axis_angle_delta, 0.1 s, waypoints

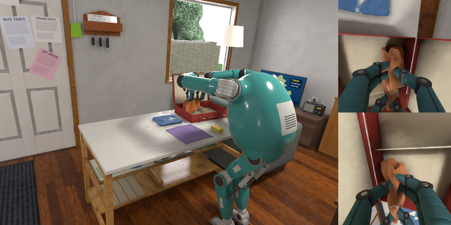R 620 -92 149, 35 4 -93, -93 12 -35, 1, tips 0 -8 145, 12 10 146, -12 9 146. L 640 8 153, 33 -11 -94, 93 -12 34, 3, tips 0 5 144, 12 -16 146, -12 -15 145. Base. Camera -721 1227 684, 75 -56 -34, -58 -81 6

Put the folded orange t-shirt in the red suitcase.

right position: -0.8 0.1 -0.7; rotation: 0.04 0.16 0.99 0.2; gripper: 0.0; thumb: 0.0 2.2 -1.3; index: 0.0 -1.7 -0.8; middle: 0.0 -1.8 -0.9
left position: -0.8 0.1 -0.7; rotation: 0.35 0.93 0.10 0.7; gripper: 0.0; thumb: 0.0 -1.9 -1.2; index: 0.0 1.8 -0.7; middle: 0.0 1.6 -0.7
base: 0.0 0.0 0.0
